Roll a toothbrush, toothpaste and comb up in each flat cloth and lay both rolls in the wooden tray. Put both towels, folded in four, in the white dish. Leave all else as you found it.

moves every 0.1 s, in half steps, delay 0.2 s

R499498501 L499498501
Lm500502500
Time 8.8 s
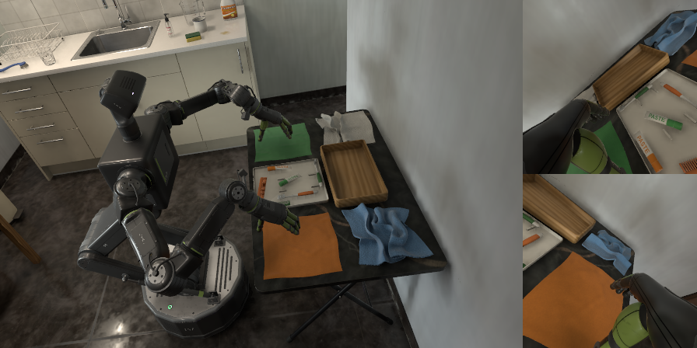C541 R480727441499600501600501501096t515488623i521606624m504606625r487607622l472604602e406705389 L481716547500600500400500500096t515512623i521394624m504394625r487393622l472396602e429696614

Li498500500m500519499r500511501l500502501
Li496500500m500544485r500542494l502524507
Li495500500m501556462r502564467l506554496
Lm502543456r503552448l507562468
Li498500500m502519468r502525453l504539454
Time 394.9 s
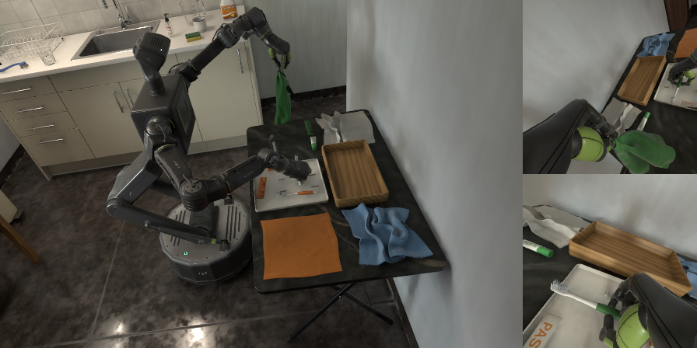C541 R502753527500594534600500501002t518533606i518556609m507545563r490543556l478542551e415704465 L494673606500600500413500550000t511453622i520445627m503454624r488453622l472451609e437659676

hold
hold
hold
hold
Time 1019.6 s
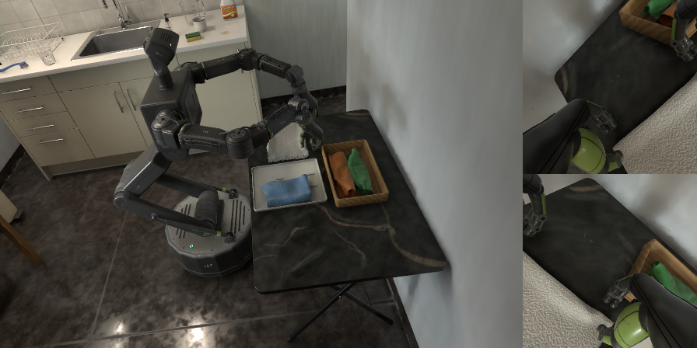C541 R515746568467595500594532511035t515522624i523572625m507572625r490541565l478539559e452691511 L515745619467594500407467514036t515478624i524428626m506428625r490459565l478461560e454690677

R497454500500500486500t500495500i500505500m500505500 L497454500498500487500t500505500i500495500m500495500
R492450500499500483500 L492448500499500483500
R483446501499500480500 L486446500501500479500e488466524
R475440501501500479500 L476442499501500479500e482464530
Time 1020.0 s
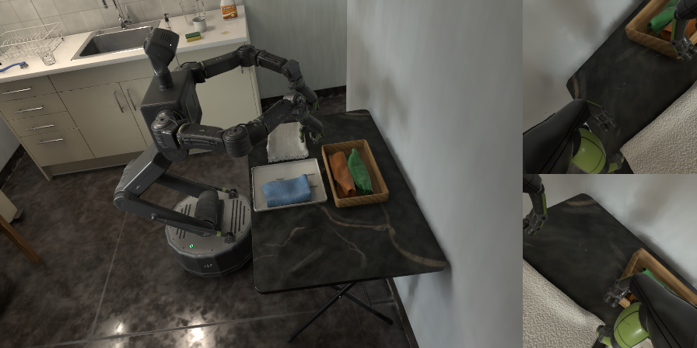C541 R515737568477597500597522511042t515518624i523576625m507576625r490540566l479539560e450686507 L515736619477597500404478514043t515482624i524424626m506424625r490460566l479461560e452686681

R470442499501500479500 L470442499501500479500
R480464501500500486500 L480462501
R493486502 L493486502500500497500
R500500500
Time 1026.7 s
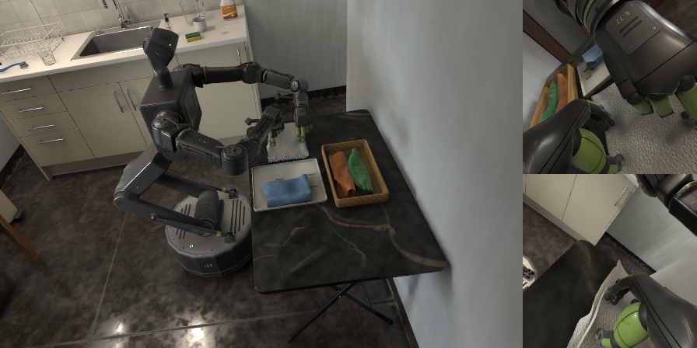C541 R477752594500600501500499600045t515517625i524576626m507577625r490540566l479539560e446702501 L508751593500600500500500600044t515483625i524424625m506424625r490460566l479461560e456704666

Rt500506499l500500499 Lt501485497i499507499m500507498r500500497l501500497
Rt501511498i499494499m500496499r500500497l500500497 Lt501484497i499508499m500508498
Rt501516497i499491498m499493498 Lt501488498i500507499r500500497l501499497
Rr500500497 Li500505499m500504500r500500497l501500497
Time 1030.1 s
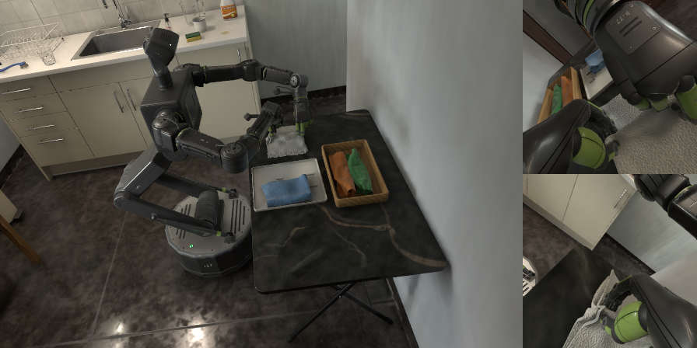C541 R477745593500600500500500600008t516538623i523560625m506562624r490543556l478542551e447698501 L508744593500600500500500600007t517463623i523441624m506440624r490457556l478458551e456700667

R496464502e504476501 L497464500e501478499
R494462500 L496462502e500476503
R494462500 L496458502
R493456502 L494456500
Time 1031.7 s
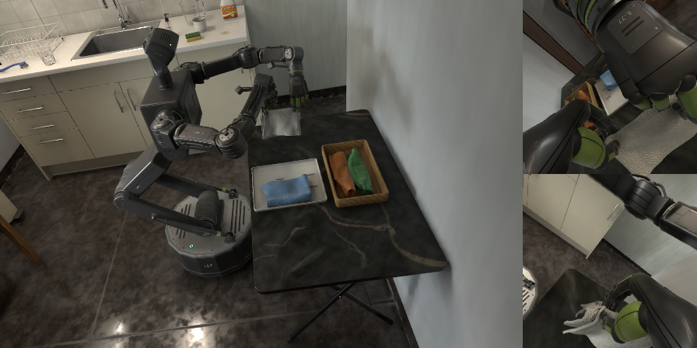C541 R474714593500600500500500600008t516538623i523559624m506562624r490543556l478542551e447683502 L505713593500600500500500600007t517463623i523441624m506440624r490457556l478458551e456684667

L499498501
hold
hold
hold
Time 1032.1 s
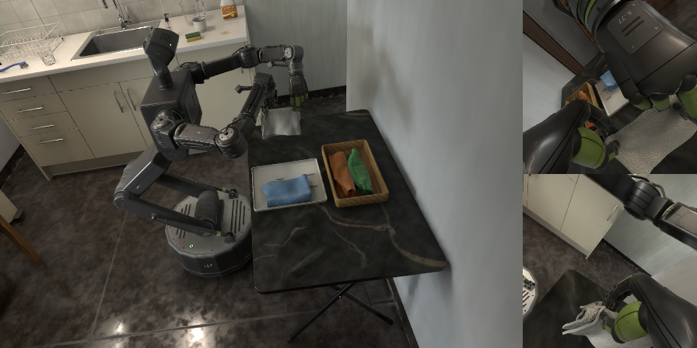C541 R474714593500600500500500600008t516538623i523559624m506562624r490543556l478542551e447683502 L505713593500600500500500600007t517463623i523441624m506440624r490457556l478458551e456684667

hold
hold
hold
Lm500505498
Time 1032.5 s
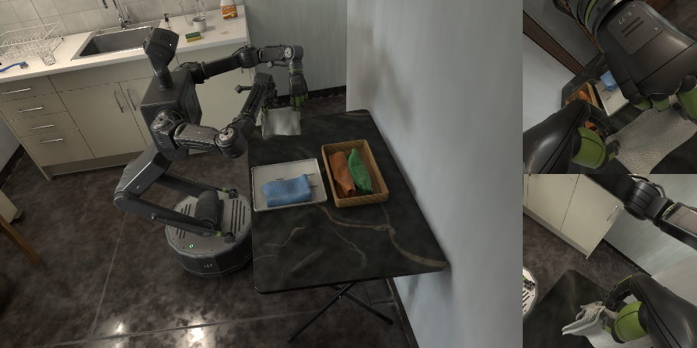C541 R474714593500600500500500600008t516538623i523559624m506562624r490543556l478542551e447683502 L505713593500600500500500600007t517463623i523441624m506440624r490457556l478458551e456684667

hold
hold
hold
hold
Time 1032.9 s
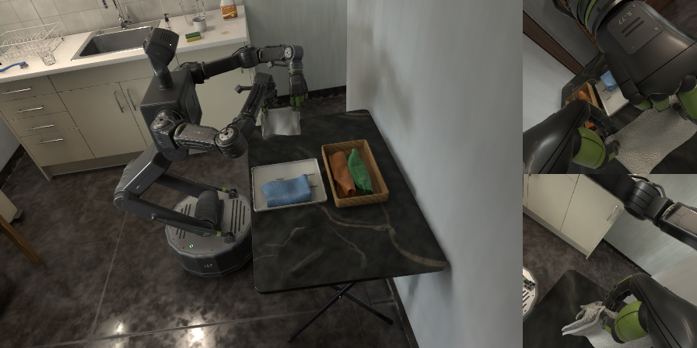C541 R474714593500600500500500600008t516538623i523559624m506562624r490543556l478542551e447683502 L505713593500600500500500600007t517463623i523441624m506440624r490457556l478458551e456684667

hold
hold
hold
hold
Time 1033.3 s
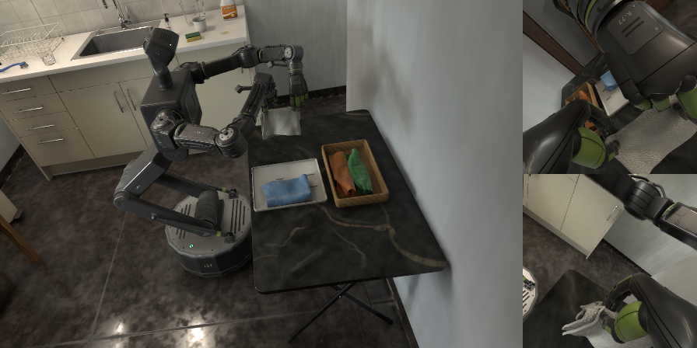C541 R474714594500600500500500600008t516538623i523559624m506562624r490543556l478542551e447683502 L505713593500600500500500600007t517463623i523441624m506440624r490457556l478458551e456684667

hold
hold
L499500501
R499498504 L499500504 B500499500
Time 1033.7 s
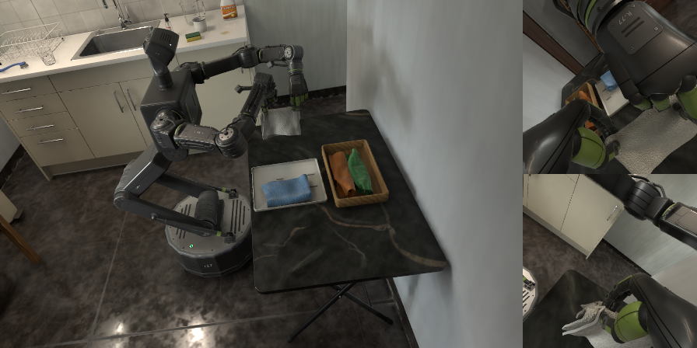C541 R474714594500600500500500600008t516538623i523559624m506562624r490543556l478542551e447683502 L505713593500600500500500600007t517463623i523441624m506440624r490457556l478458551e456684667

R499498507 L499500507 B500497500
R497500509 L499498510 B500496500
R497500509 L499498510 B500495500
R496498513 L499498513 B500493500
R496498516 L499498516 B500492500
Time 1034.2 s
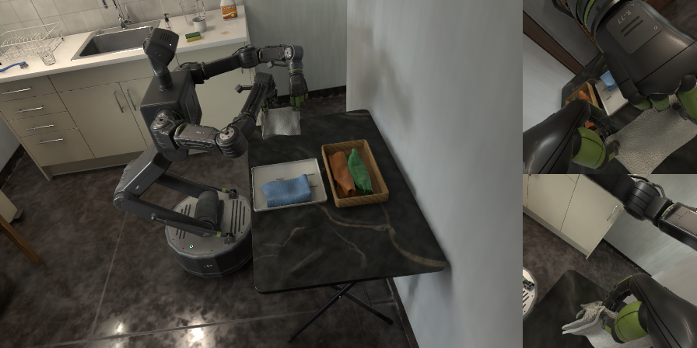C541 R474714594500600500500500600008t516538623i523559624m506562624r490543556l478542551e448683502 L505713593500600500500500600007t517463623i523441624m506440624r490457556l478458551e456684667

R498498517 L499498516 B500492500
R498498520 L499498518 B500491500
R498498523 L498498523 B500489500
R498498523 L498498523 B500488500
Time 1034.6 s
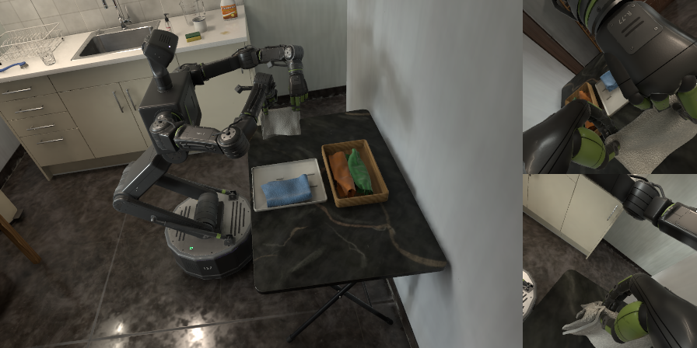C541 R474714594500600500500500600008t516538623i523559624m506562624r490543556l478542551e450682501 L505713593500600500500500600007t517463623i523441624m506440624r490457556l478458551e456684666

R498498523 L498498523e493494519 B500488500
R498498526m500494498 L498498526 B500487500
R498498528 L499496530 B500486500
R498498528 L498498528 B500485500
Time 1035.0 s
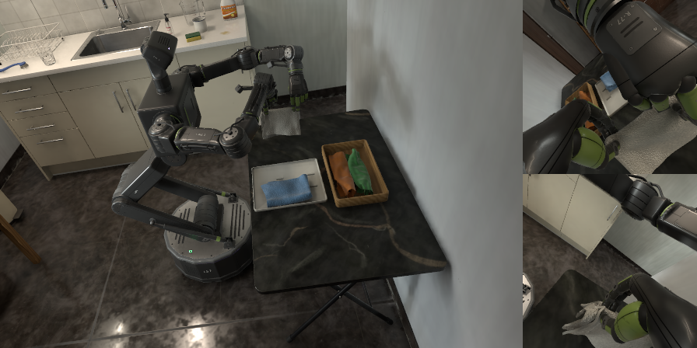C541 R474714594500600500500500600008t516538623i523559624m506562624r490543556l478542551e452682500 L505713593500600500500500600007t517463623i523441624m506440624r490457556l478458551e454684665

R498496528 L498498528 B500485500
R497496530 L498498531 B500485500
R497498533e508490527 L497498533 B500484500
R497498533 L497498533 B500483501
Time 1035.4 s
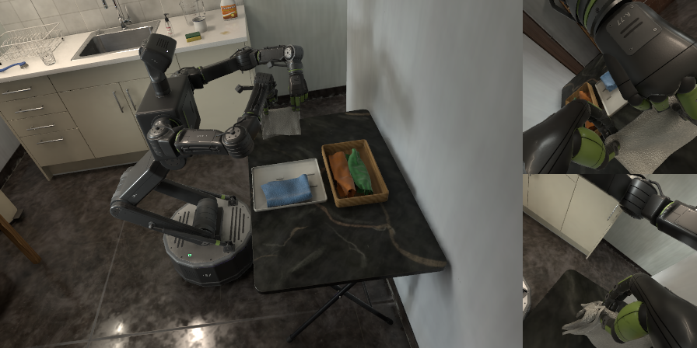C541 R474714594500600500500500600008t516538623i523559624m506562624r490543556l478542551e454681499 L505713593500600500500500600007t517463623i523441624m506440624r490457556l478458551e453685663

R498498531 L498498531 B500483501
R498498531 L498498531 B500484500
R497498533 L498498534 B500483500
R498496534 L498498534 B500483500
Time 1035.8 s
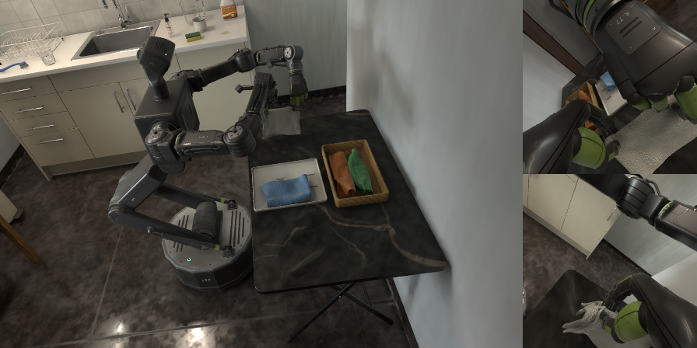C541 R474714594500600500499500600008t516538623i523559624m506562624r490543556l478542551e456680498 L505713593500600500500500600007t517463623i523442624m506440624r490457556l478458551e451685660

R498498531 L498498531 B500483500
R498498531 L498496528 B500484500
R498498531 L498496531 B500484500
R497498530 L498498531 B500484500
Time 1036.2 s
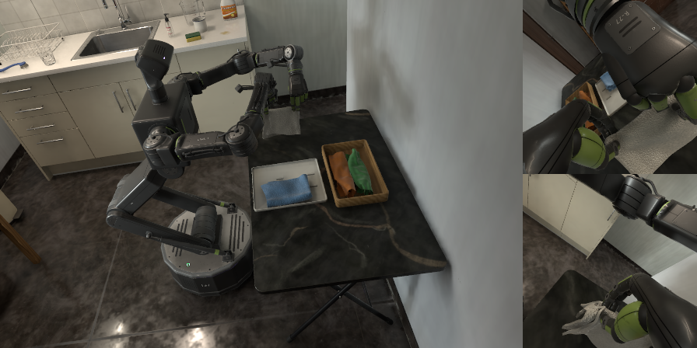C541 R474714594500600500500500600008t516538623i523559624m506562624r490543556l478542551e457679498 L505713593500600500500500600007t517463623i523442624m506440624r490457556l478458551e449686657

R498498528 L498498528 B500484500
R497496527 L498498526 B500485500
R498496526 L498498526e490498513 B500486500
R498498526e499492524 L498496526e495494511 B500487500
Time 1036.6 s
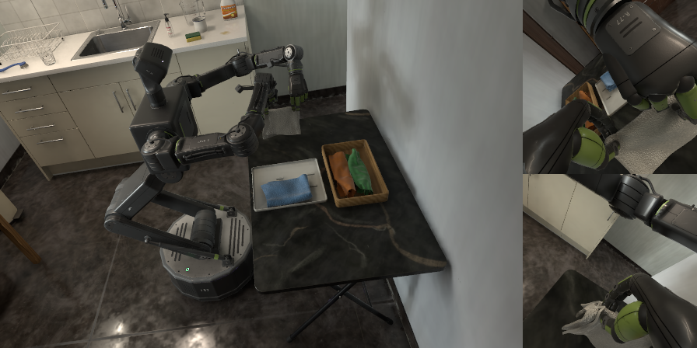C541 R474714594500600500500500600007t516538623i523559624m506562624r490543556l478542551e458679497 L505713593500600500500500600007t517463623i523442624m506440624r490457556l478458551e447687653

R496498524 L498496526e493498510 B500487500
R498496523 L498498523e495500509 B500488500
R499498518 L498500520 B500489500
R498498517 L498496517 B500490500
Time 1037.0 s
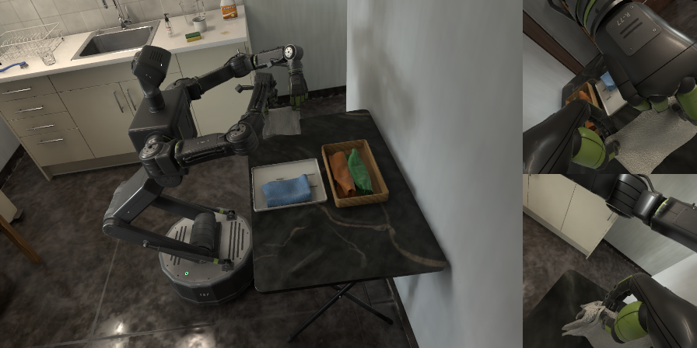C541 R474714594500600500500500600008t516538623i523559624m506562624r490543556l478542551e458678497 L505713593500600500500500600007t517463623i523442624m506440624r490457556l478458551e445686650

R498498517 L498496514 B500491500
R498496514 L498498514 B500492500
R498496511 L498498514 B500493500
R497498509 L499498510 B500494500
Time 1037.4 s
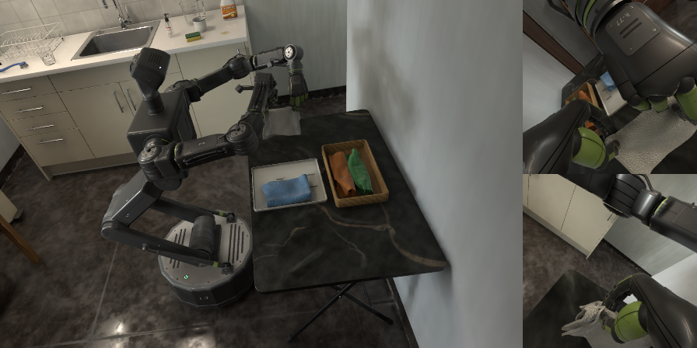C541 R474714594500600500500500600007t516538623i523559624m506562624r490543556l478542551e458678497 L505713593500600500500500600007t517463623i523442624m506440624r490457556l478458551e444686648

R499498507 L497496506 B500495500
R497498506 L499498504 B500496500
L499498501
R497498500 L497498500
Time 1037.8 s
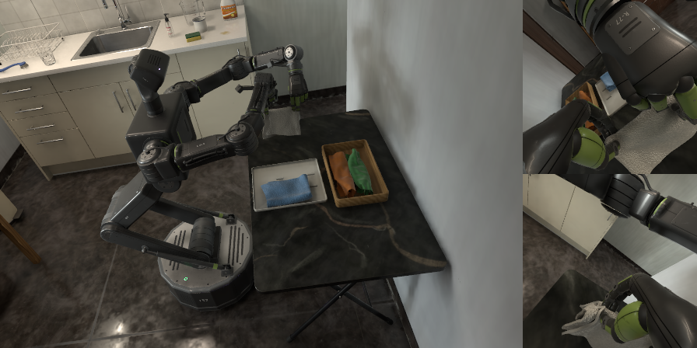C541 R474714594500600500500500600007t516538623i523559624m506562624r490543556l478542551e458678497 L505713593500600500500500600007t517463623i523442624m506440624r490457556l478458551e444686646

hold
hold
hold
hold
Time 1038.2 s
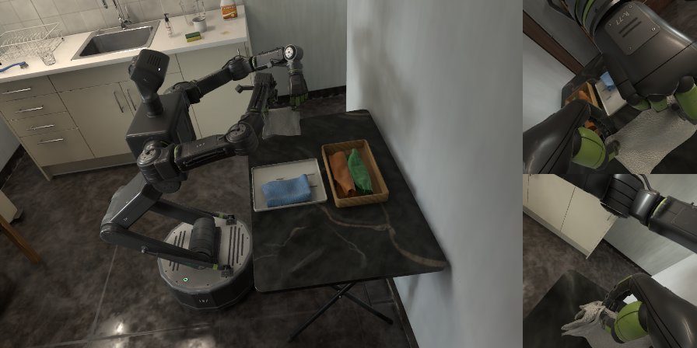C541 R474714594500600500500500600007t516538623i523559624m506562624r490543556l478542551e458678497 L505713593500600500500500600007t517463623i523442624m506440624r490457556l478458551e444687646

hold
hold
hold
hold
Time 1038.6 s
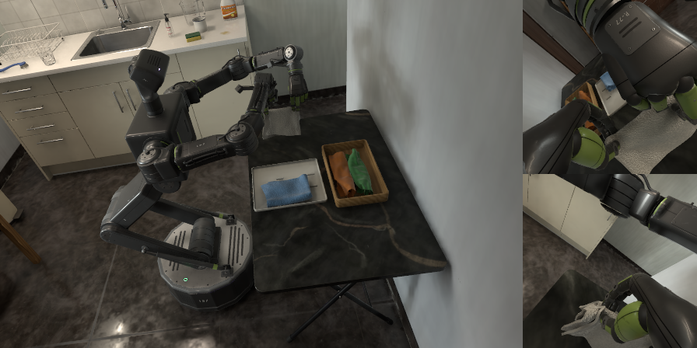C541 R474714594500600500500500600007t516538623i523559624m506562624r490543556l478542551e458678497 L505713593500600500500500600007t517463623i523442624m506440624r490457556l478458551e444687646

hold
hold
hold
R497516492503500500500 L498518493503500500500
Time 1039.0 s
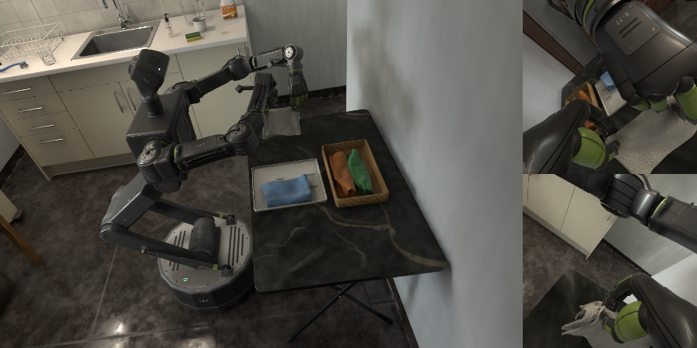C541 R474714594500600500500500600007t516538623i523559624m506562624r490543556l478542551e458678497 L505713593500600500500500600007t517463623i523442624m506440624r490457556l478458551e444687646

R498536484506500500500 L500536486506500500500
R499542477506500500500 L499542480506500500500
R501534476507500501500 L499534477506500500500
R499528475507500501500 L498528476506500500500
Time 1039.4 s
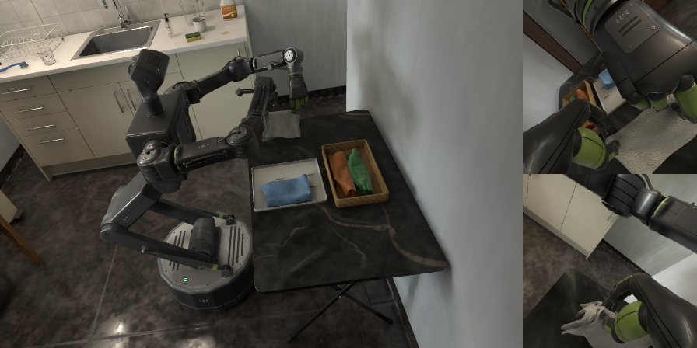C541 R474719592500600502500498600007t516538623i523559624m506562624r490543556l478542551e458682492 L505718592500600503500497600007t517463623i523442624m506440624r490457556l478458551e444689645

R498522470506500500500 L498522473506500500500
R498516468506500500500 L498514470506500500500
R498510465506500500500 L498510468506500500500
R497506462e496508463 L499506463506498500500
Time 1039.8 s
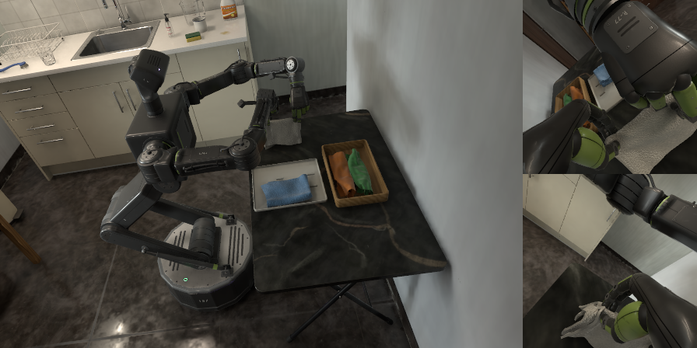C541 R474726587500600507500493600007t516538623i523559624m506562624r490543556l478542551e458688484 L505725587500600507500493600007t517463623i523442624m506440624r490457556l478458551e446691643

R497506459504498501500e495508459 L499504460504498498500
R497506456504498501500 L499504458504498498500
R499506455506498500500 L499506458506498500500
R497506453 L497506456506500500500
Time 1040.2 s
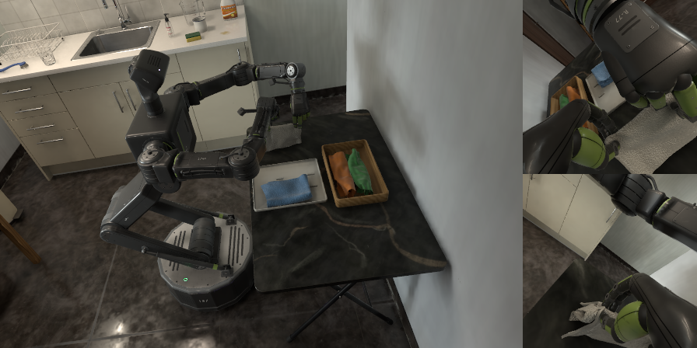C541 R474728578500599511499489599007t516538623i523559624m506562624r490543556l478542551e457690475 L505726579500599510499490599007t517463623i523442624m506441624r490457556l478458551e449691638

R497506453504498501500 L499504455504500498500
R499506452504498501500 L500506453504498498500e516492468
R498506449506498500500 L499506452506498500500e515492467
R497504451 L497504453e516496466
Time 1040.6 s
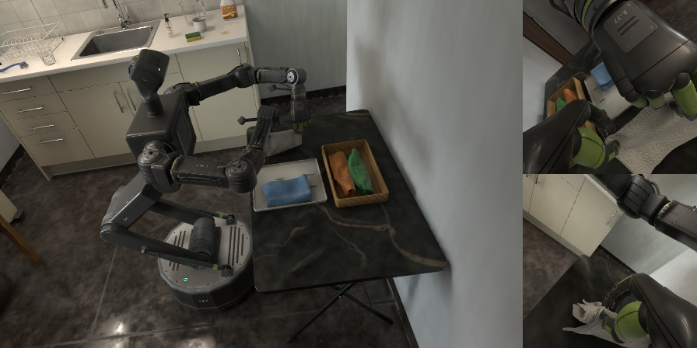C541 R474729569499599514498486599007t516538623i523559624m506562624r490543556l478542551e454694465 L505728569500599514498486599007t517463623i523442624m506441624r490457556l478458551e452690632

R497504453503498500500 L499504455503498500500e513498466
R497504459 L500502459e510494466
R497502459 L499502460e510498469
R497500462 L499500463
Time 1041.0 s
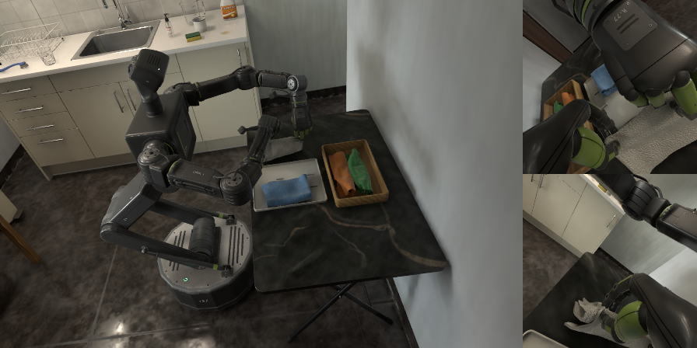C541 R474731558500599517497483598007t516538623i523559624m506562624r490543556l478542551e450697455 L505730559499599517497483598007t517463623i523442624m506441624r490457556l478458551e455689625

R496502463 L499500463501500499500
R496502463 L499500463
R496502463 L498500465
R498500465501498501500 L499500466
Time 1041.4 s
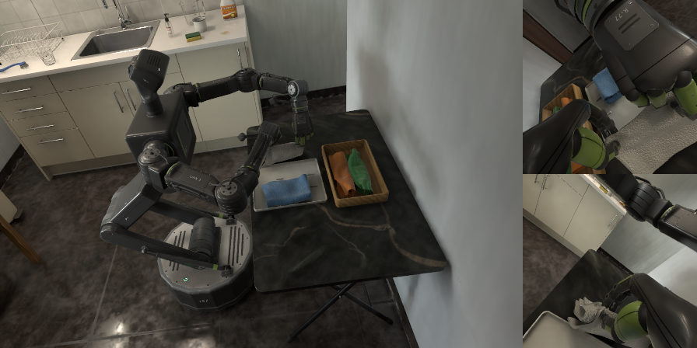C541 R474732550500599517496483598007t516538623i523559624m506562624r490543556l478542551e446698449 L505731551499598518497482598007t517463623i523442624m506441624r490457556l478458551e456689618

R499500466 L499502466501498499500
R498502468501500501500 L499502466
R496502469503500500500e479500472 L499500469503500500500
R497500480 L499498483
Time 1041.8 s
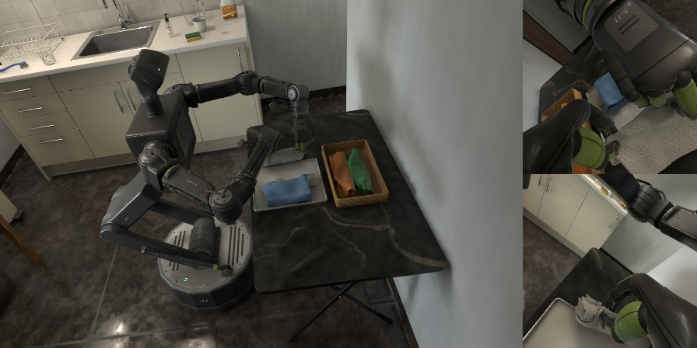C541 R474732542499598518496482598007t516538623i523559624m506562624r490543556l478542551e442700443 L505731543499598519496481598007t517463623i523442624m506441624r490457556l478458551e458689611

L498498496
hold
hold
hold
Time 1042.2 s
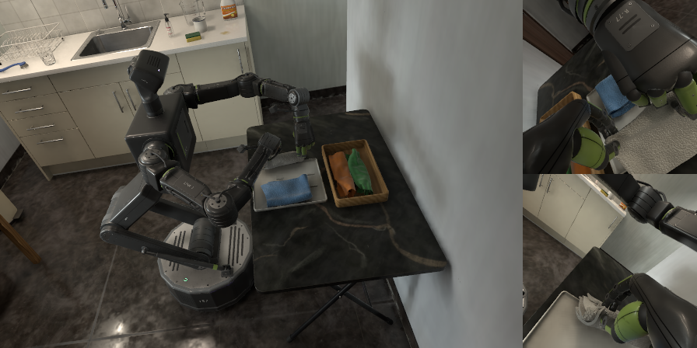C541 R474733538499598520496480598007t516538623i523559624m506562624r490543556l478542551e440699441 L505731539499598520496480598007t517463623i523442624m506441624r490457556l478458551e458689609

hold
R498500490 L498502490
R497504477503500500500 L499504477503500500500
R496508472506500500500 L499508472506500500500
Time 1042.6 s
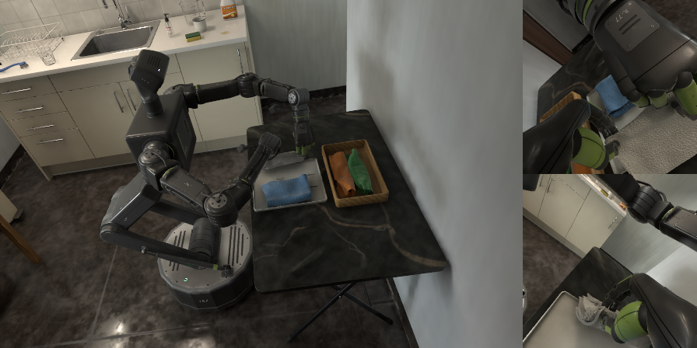C541 R474733537499598519496481598007t516538623i523559624m506562624r490543556l478542551e440699440 L505732539499598519496481598007t517463623i523442624m506441624r490457556l478458551e458689608

R498510470506500500500 L499508472506500500500
R498512470506500500500 L499512472506500500500
R496514472507500501500 L499514472508500500500t500489497
R498518473508500500500 L498516473510500498500
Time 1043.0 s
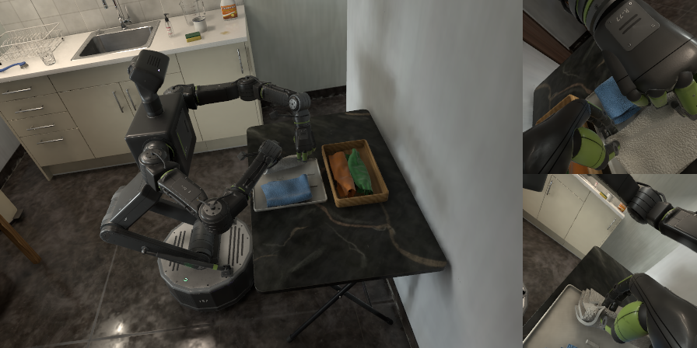C541 R474735531499597524496476597007t516538623i523559624m506562625r490543556l478542551e435702435 L505734532499597524496476597007t517463623i523442624m506441624r490457556l478458551e458689599

R498520473508500500500 L499518475508500500500i500504499
R497518477507500501500 L501518479507500498500t500489496i500505499m500505499
R497518480507500501500 L498516482507500498500t500488496
R498516484507500501500 L498516484506500500500m500506498
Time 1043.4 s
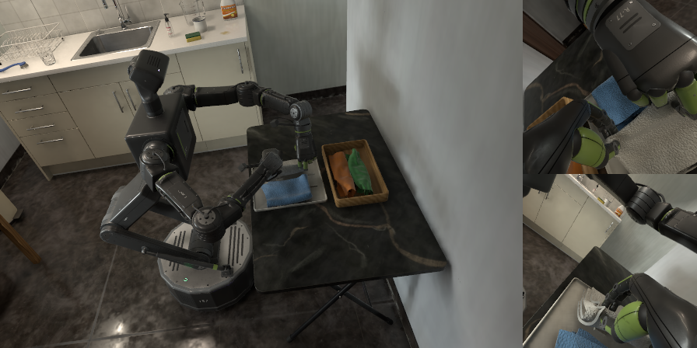C541 R474740525499595530496470595007t516538623i523559624m506562625r490543556l478542551e429706431 L506739526499595530496470595007t517463623i523442624m506441624r490457556l478458551e457690590

R498516487506500500500 L498514487506500500500i499505499
R498508493 L498508493m499506498
Lt499487495i499506498
Lm499506498
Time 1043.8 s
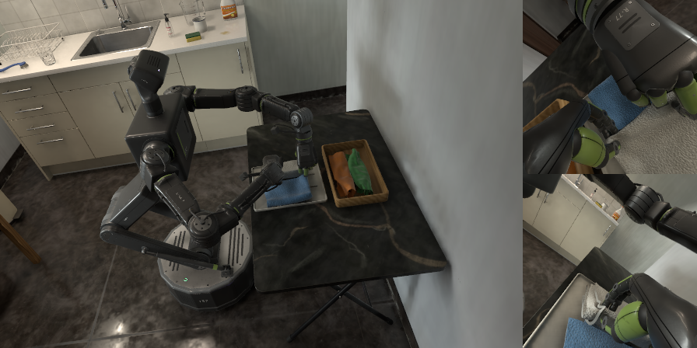C541 R474743522499594534496466594007t516538623i523559624m506562625r490543556l478542551e426708429 L505742523499594534496466594006t517463624i523443625m506442624r490457556l478458551e456691584

hold
R496498502503500500500
R497494503510500501500 L499494504503500500500
R497490503518500501500 L499490507506500500500
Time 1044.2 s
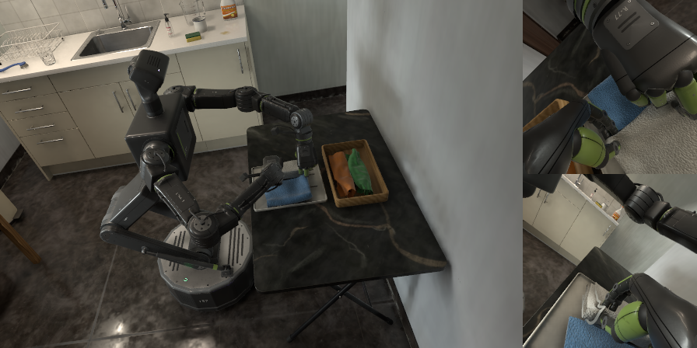C541 R474743522499594535496465594007t516538623i523559624m506562625r490543556l478542551e426708429 L505742523499594534496466594006t517463624i524443624m506442624r490457556l478458551e456691584

R499488504523500499500 L499488507
R497488506523500499500 L499488507503500500500
R497488506523500502500 L500490508506500500500
R499488504523500502500i500495499e489516498 L499490507
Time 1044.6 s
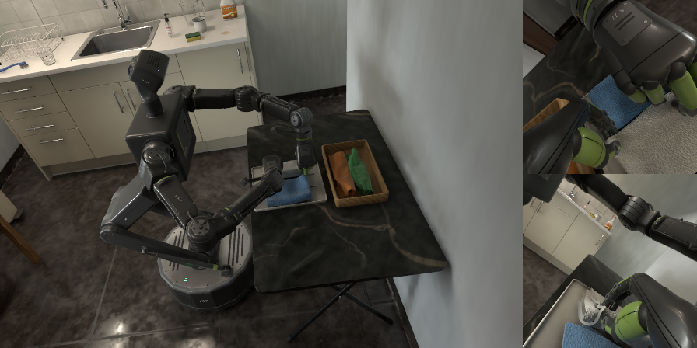C541 R474741523498587548497452587007t516538623i523559624m506562625r490543556l478542551e423712429 L505740524499593537496463593006t517464624i524443624m506442624r490457556l478458551e456689583

R497488506524500501500 L497490509504500501500
R497488506524500501500 L497488509506500500500
R497488506523498499500t501510497m500493498 L499488507
R497488506521500501500i499495499 L499490507503498500500
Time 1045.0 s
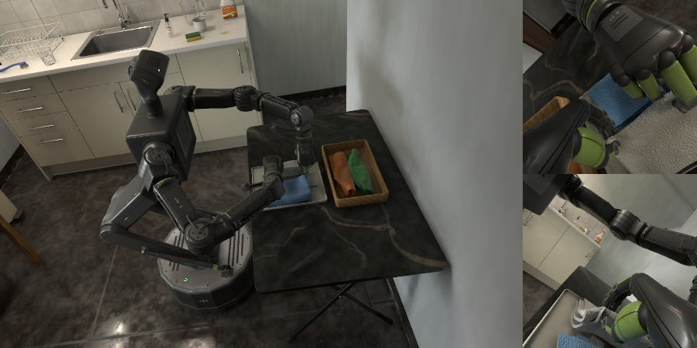C541 R474738524497578563497437578007t516538623i524558624m506562625r490543556l478542551e421717429 L505739526499591541497459591006t517464624i524443624m506442624r490457556l478458551e456688581

R497492506514500500500 L499492507503498500500
Rt501510497i499494498m500492497
Rt501511497
Ri499494498
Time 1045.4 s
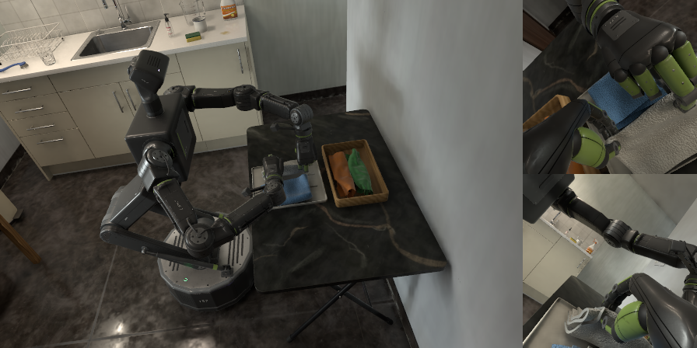C541 R474737525497571571497429571006t516538623i524558625m507562625r490543556l478542551e420720429 L506737526499591542496458591006t517464624i524443624m506442624r490457556l478458551e456687581

R497500500t501511496m499492497 L499500501
R497504494497500500500t501512496i499494498m499491497 L498502496
R497508489494500500500 L498506490497500500500
R497510486492500500500 L498508487
R495510487492500500500 L498508490
R495510490493500499500 L497506492497500500500
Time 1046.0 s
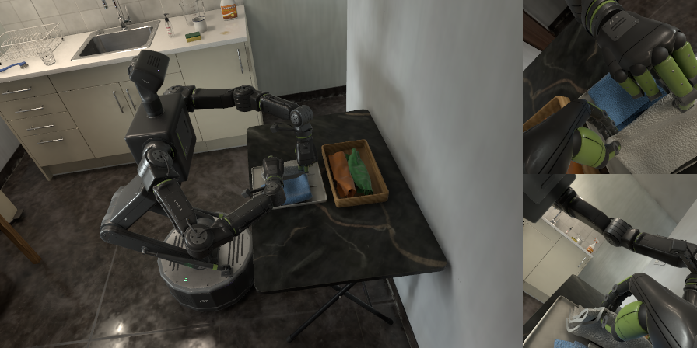C541 R474738523497572569497431572006t516538623i524558625m506561626r490543556l478542551e419719429 L506739525498591541496459591006t517464624i524443624m506442624r490457556l478458551e455688579

R497512492494498500500 L498506496
R497512494494498500500 L498506496496500499500
R498510496493500499500 L498506496
R497510497492500500500 L499506499497500500500
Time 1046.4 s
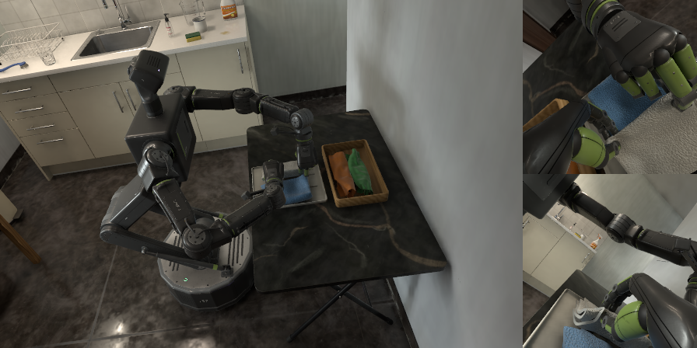C541 R474741521497576565497435576006t516538623i524557625m506561626r490543556l478542551e418719428 L505740522498592540496460592006t517464624i524443624m506442624r490457556l478458551e455689578

R497510497494500500500i499494498 L499506499497500500500
R497506500497500500500
hold
hold
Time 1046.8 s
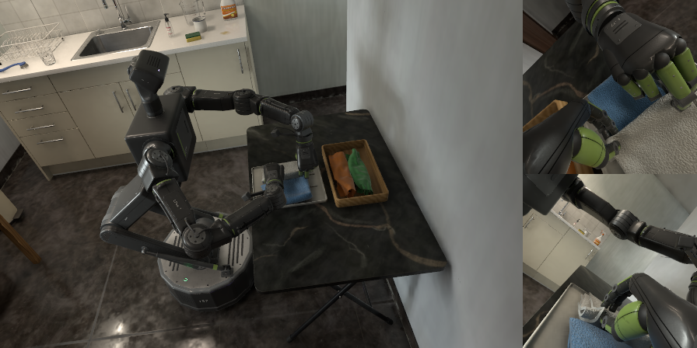C541 R474744520497578562497438578006t516538623i524557625m506561626r490543556l478542551e418718428 L505742521498592538496462592006t517464624i524443624m506442624r490457556l478458551e455690578

hold
R499498501499500499500t500510496i499496498m500493497r500500501 Lt499489496i499503499m500504498r500500501l500500501
R499498501496500499500t500500499i499503500m500500498r500498503l500500502 Lt499499499i500496500m500497500r500501502l501502502
R497498500t499489501i500511501m501507500r500499505l501497505 L499496501t498510501i500489501m501489501r500501505l500501504
R497496500497500500500t499485501i500513501m501510500r500498506l501497507 Lt498514501i500487501m501487501r500502505l500502505
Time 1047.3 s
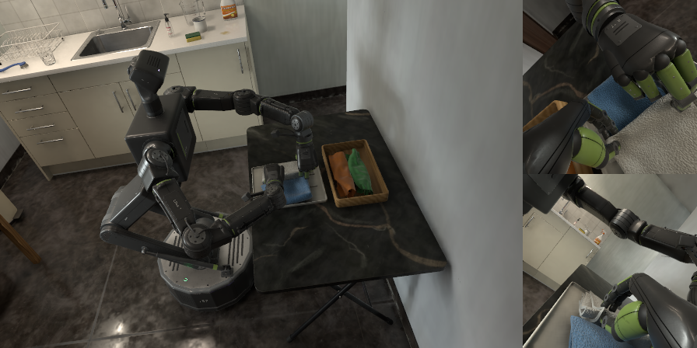C541 R474744520497579561497439579007t516537623i524558625m506562625r490542557l478542551e419718428 L505742521498593538496462592007t517464624i523442625m506441624r490457557l478459552e455690578

R499496499497500500500t500485501i500511500m501510500 L499496499t498514501i500488501m500489501r500501504l500501504
R500494497496500499500t500492500m500505500r500500502l500500504 L497496497t499508500i500494500m500495500l500500502
R498492493496500499500i500502500r500500502l500500502 L496494493t500502500i500498500r500500502l501500502
R498490490496500499500r500500502 L495492490i500501500r500500502
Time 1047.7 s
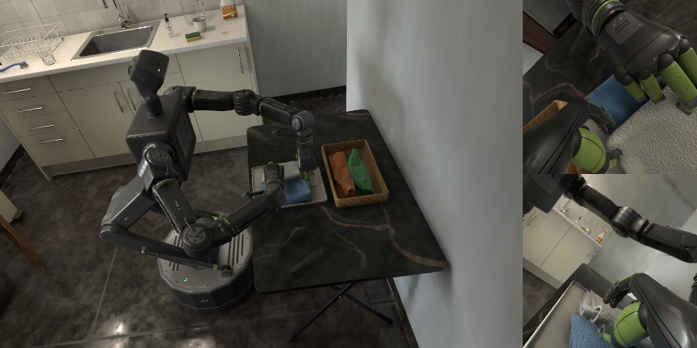C541 R474744519497581559497441581035t515522624i523571625m507572625r490541563l479539558e419717428 L506742521499593538496462592035t515478625i524428626m506428625r490459562l478461557e454690577

R498486487494500500500m500499500r500500502 L497490489r500500502
R498480487494500500500r500500502 L497486489497500500500r500500502l500500502
R498472487487500499500t500501500 L495476490493500499500
R498464490482502499500 L497468494490500499500
